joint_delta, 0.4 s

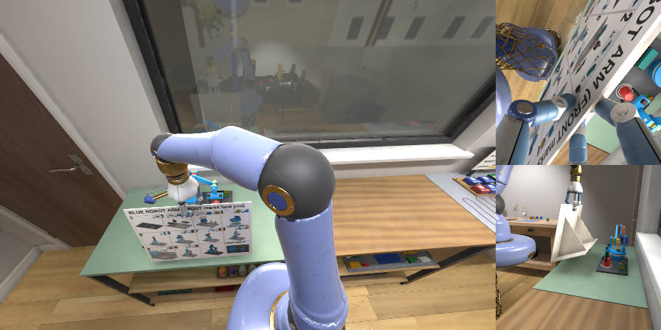R joints -29 16 20 95 -4 71 50, 358 313 1133, -5 -1 -100, 100 -1 -5, 0, tips 0 -12 145, 6 2 145, -5 2 146. Torso joints 591. Base. Camera 24 145 1623, 74 -6 -66, -8 -100 0

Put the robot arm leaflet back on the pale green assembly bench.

R494516500514495468508504t500513493i483491487m518490487 B500500500
